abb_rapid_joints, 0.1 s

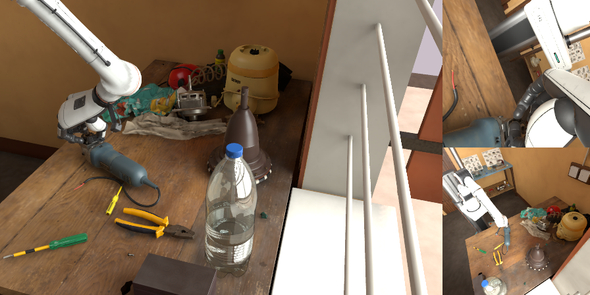R joints 4 41 99 -11 97 131, 484 58 830, 1 42 -91, -100 4 1, 0, tips 25 52 155, 26 81 157, 9 62 98, -14 58 87, -30 56 78. Torso joints 534. Base. Camera 711 -999 1511, 14 81 -56, 99 -15 3
MoveAbsJ [3.6,41.1,99.0,-10.7,97.0,130.7], vmax, fine, tool0;
g_MoveTo 0.0;
Set_thumb [24.6,51.5,155.2];
Set_index [25.9,81.1,157.3];
Set_middle [9.4,61.6,98.2];
Set_ring [-13.8,58.1,87.1];
Set_little [-30.1,56.3,77.6];
Set_torso [534.3];
Set_base [0.0,0.0,0.0];

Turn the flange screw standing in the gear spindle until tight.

MoveAbsJ [3.6,41.0,99.0,-10.7,97.1,130.7], vmax, fine, tool0;
Set_thumb [24.7,51.1,155.2];
Set_index [25.8,81.3,157.2];
Set_middle [8.8,62.2,102.7];
Set_ring [-14.3,58.8,90.7];
Set_little [-29.4,54.7,80.2];
Set_base [0.1,0.1,0.0];
